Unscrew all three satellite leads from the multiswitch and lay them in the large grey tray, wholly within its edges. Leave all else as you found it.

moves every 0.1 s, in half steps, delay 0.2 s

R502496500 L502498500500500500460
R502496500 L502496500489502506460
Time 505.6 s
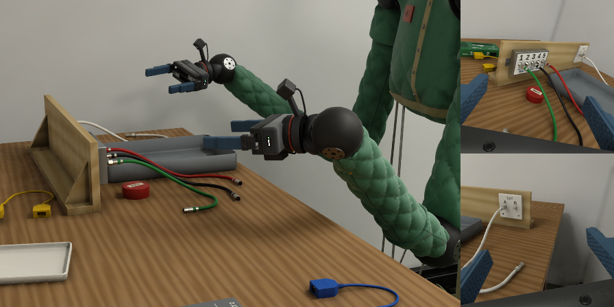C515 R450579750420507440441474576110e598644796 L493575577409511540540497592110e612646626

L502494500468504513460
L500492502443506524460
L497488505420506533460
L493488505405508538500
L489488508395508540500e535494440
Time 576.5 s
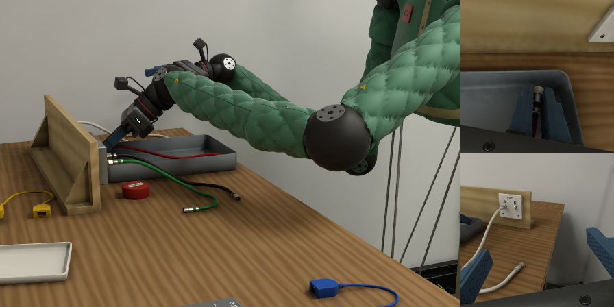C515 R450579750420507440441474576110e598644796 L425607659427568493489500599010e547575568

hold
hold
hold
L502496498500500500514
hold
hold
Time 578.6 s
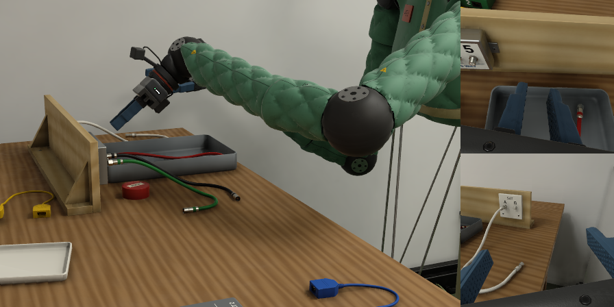C515 R450579750420507440441474576110e598644797 L438585634428564472474512596024e556562550

L526496413456486489500
L510512438444492483500
L497522460440496478500
L490528473437498476500
L486528476439498476500
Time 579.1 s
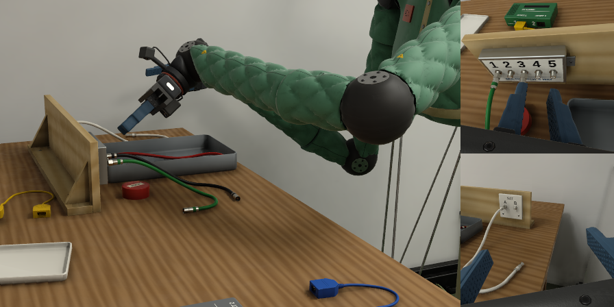C515 R450579750420507441441474576110e598644796 L444584613437553443467548581024e556554546

L485528470443500477500
L484524466454500481500
L482518466472500488500
L483510472487500494500
L488506478
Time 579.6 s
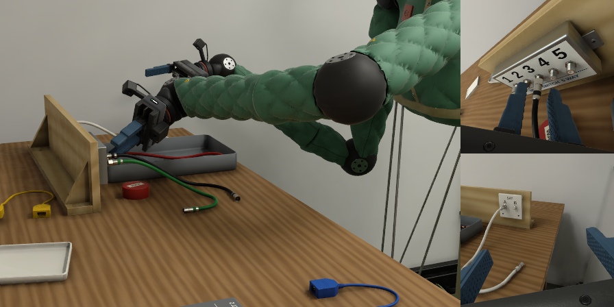C515 R449579750420507440441474576110e598644796 L440592605446531422480585548024e548548552

L493502485
L499500494500500500500
hold
hold
hold
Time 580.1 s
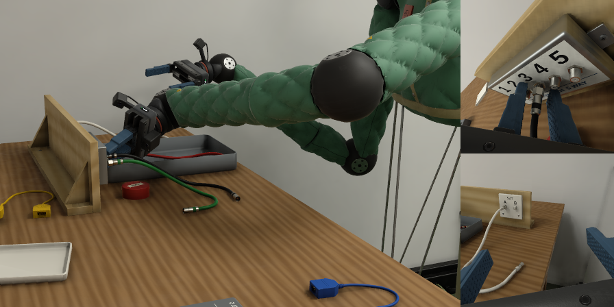C515 R450579750420507440441474576110e598644796 L437594601446529421481587545024e548548552

hold
L502498500511500504476
L502498502524500510500
L504500501552500522500
L503500504581500533500
L502502502600500540500
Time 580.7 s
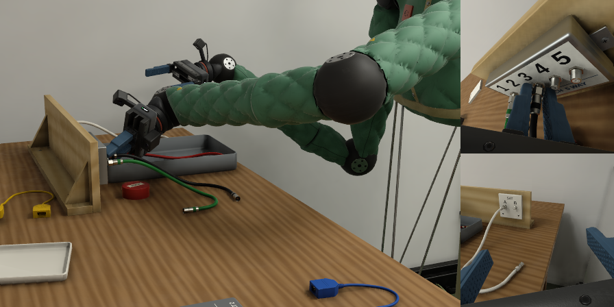C515 R450579750420507440441474576110e598644796 L437594601445536425477580555012e552551549

L502502502607500545500
L501500504609498547500
L503500504609496545500
L503498506607496545500
L505496505600498542500
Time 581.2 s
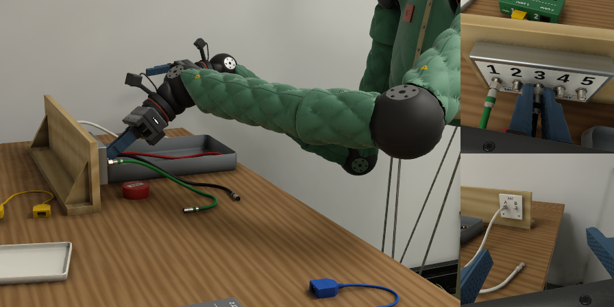C515 R450579749420507440441474576110e598644796 L436594602424560474463493593011e578565535

L507496505580498531500
L509496505556498519500
L509496505528498510500
hold
hold
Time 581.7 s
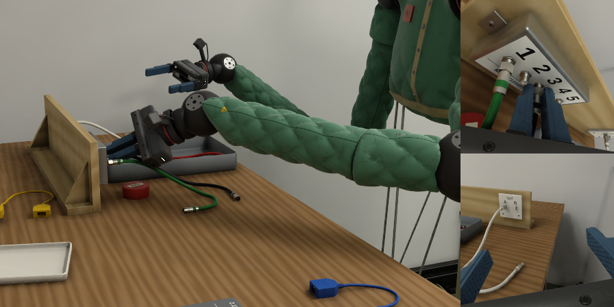C515 R449579750420507441441474576110e598644797 L436594603409540511475425562010e595579533

L504494501500500500500
hold
hold
hold
L508496501496500499510
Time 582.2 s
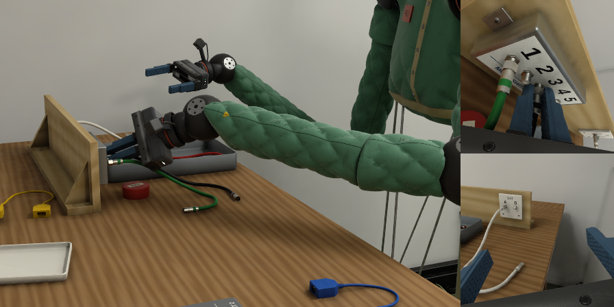C515 R450579750420507440441474576110e598644796 L436594603409539512475424560010e595579533

L512498502489498496507
L516498501469498487500
L516498501446498479500
L506500501420500469500
L502504502400500460500
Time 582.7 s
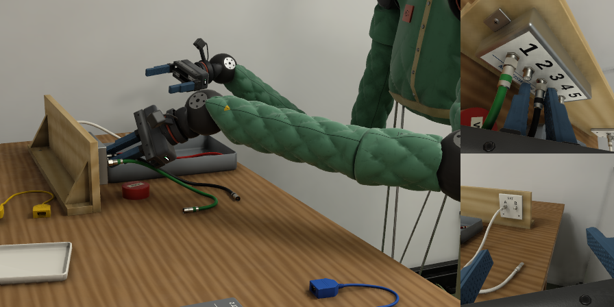C515 R450579749420507440441474576110e598644796 L439594603412548501469441575017e591573532

L502498500391498455500
L504496497391498453500
L503494495393498455500
L499492496399498456500
L497492494413496462500
